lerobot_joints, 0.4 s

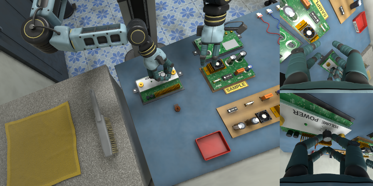R joints 81 28 -95 112 -126 65 149, 464 31 68, 40 31 -86, -57 82 4, 15, tips 19 -13 129, 19 18 131, -19 5 127, -19 -4 126. L joints 69 62 -70 130 -120 84 36, 464 197 127, 44 -3 -90, 78 -48 39, 28, tips 19 22 131, 19 -22 131, -19 -22 131, -19 22 131. Torso joints 711. Base. Camera 731 -40 660, -35 -7 -93, 19 97 -14
{"right_j1.pos": 80.5, "right_j2.pos": 27.7, "right_j3.pos": -95.3, "right_j4.pos": 112.4, "right_j5.pos": -126.2, "right_j6.pos": 64.7, "right_j7.pos": 148.6, "right_grip.pos": 14, "right_thumb_x.pos": 18.7, "right_thumb_y.pos": -13.2, "right_thumb_z.pos": 129.3, "right_index_x.pos": 18.6, "right_index_y.pos": 18.4, "right_index_z.pos": 130.7, "right_middle_x.pos": -18.6, "right_middle_y.pos": 5.1, "right_middle_z.pos": 126.6, "right_ring_x.pos": -18.6, "right_ring_y.pos": -4.3, "right_ring_z.pos": 126.4, "left_j1.pos": 69.0, "left_j2.pos": 62.3, "left_j3.pos": -70.4, "left_j4.pos": 130.1, "left_j5.pos": -119.8, "left_j6.pos": 84.3, "left_j7.pos": 36.3, "left_grip.pos": 25, "left_thumb_x.pos": 18.8, "left_thumb_y.pos": 22.1, "left_thumb_z.pos": 130.9, "left_index_x.pos": 18.6, "left_index_y.pos": -22.4, "left_index_z.pos": 131.3, "left_middle_x.pos": -18.6, "left_middle_y.pos": -22.1, "left_middle_z.pos": 130.8, "left_ring_x.pos": -18.6, "left_ring_y.pos": 21.8, "left_ring_z.pos": 130.7, "t1.pos": 710.5, "forward.pos": 0.0, "left.pos": 0.0, "turn_left.pos": 0.0}

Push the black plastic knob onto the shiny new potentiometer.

{"right_j1.pos": 79.9, "right_j2.pos": 27.5, "right_j3.pos": -95.6, "right_j4.pos": 111.9, "right_j5.pos": -126.9, "right_j6.pos": 64.2, "right_j7.pos": 148.6, "right_grip.pos": 1, "right_thumb_x.pos": 18.7, "right_thumb_y.pos": 0.6, "right_thumb_z.pos": 124.4, "right_index_x.pos": 18.6, "right_index_y.pos": -8.6, "right_index_z.pos": 118.7, "right_middle_x.pos": -18.6, "right_middle_y.pos": -6.8, "right_middle_z.pos": 120.7, "right_ring_x.pos": -18.6, "right_ring_y.pos": 7.6, "right_ring_z.pos": 120.5, "left_j1.pos": 69.0, "left_j2.pos": 62.3, "left_j3.pos": -70.4, "left_j4.pos": 130.0, "left_j5.pos": -119.8, "left_j6.pos": 84.3, "left_j7.pos": 36.2, "left_grip.pos": 26, "left_thumb_x.pos": 19.3, "left_thumb_y.pos": 22.3, "left_thumb_z.pos": 130.8, "left_index_x.pos": 18.6, "left_index_y.pos": -22.3, "left_index_z.pos": 131.3, "left_middle_x.pos": -18.6, "left_middle_y.pos": -21.7, "left_middle_z.pos": 130.9, "left_ring_x.pos": -18.6, "left_ring_y.pos": 21.5, "left_ring_z.pos": 130.8, "t1.pos": 710.5, "forward.pos": -0.1, "left.pos": -0.1, "turn_left.pos": 0.0}
